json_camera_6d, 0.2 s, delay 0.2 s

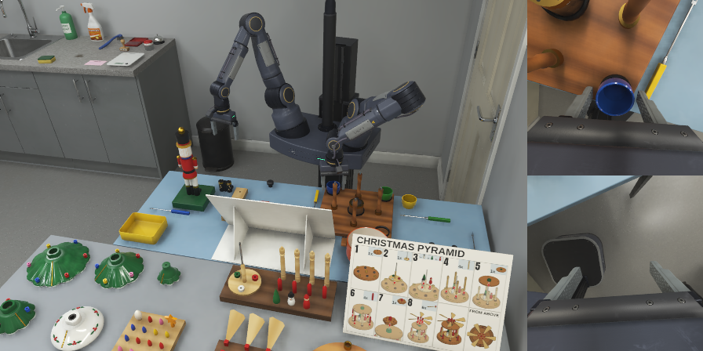R -176 -190 2045, 6 82 57, -86 -24 44, 110. L 288 46 1824, 6 81 58, -100 4 4, 71. Base. Camera 1902, -6 -82 -58
{"right": {"position": [-0.176, -0.190, 2.045], "rotation": [-0.501, 0.522, -0.690, -0.863, -0.244, 0.443], "gripper": 0.110}, "left": {"position": [0.288, 0.046, 1.824], "rotation": [-0.012, 0.582, -0.813, -0.998, 0.042, 0.045], "gripper": 0.071}, "base": [0.000, 0.000, 0.000]}

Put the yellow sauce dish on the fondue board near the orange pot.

{"right": {"position": [-0.176, -0.190, 2.045], "rotation": [-0.501, 0.522, -0.690, -0.863, -0.243, 0.443], "gripper": 0.110}, "left": {"position": [0.288, 0.030, 1.814], "rotation": [-0.007, 0.582, -0.813, -0.998, 0.044, 0.041], "gripper": 0.071}, "base": [0.000, 0.000, 0.000]}
